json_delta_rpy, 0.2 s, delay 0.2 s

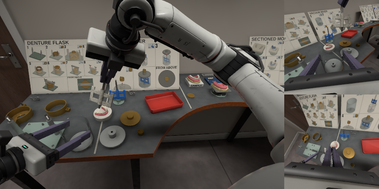R 529 -130 248, 59 14 -79, -26 -90 -35, 7. L 530 9 76, 50 -78 -38, -84 -54 0, 95. Base. Head -30 37. Camera 145 -44 465, 69 -40 -60, -50 -86 0

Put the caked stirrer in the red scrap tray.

{"right": {"position": {"x": 0.6, "y": -31.1, "z": -12.6}, "rotation": {"roll": 5.2, "pitch": 3.3, "yaw": -5.0}, "grip": 0.00}, "left": {"grip": 0.66}}
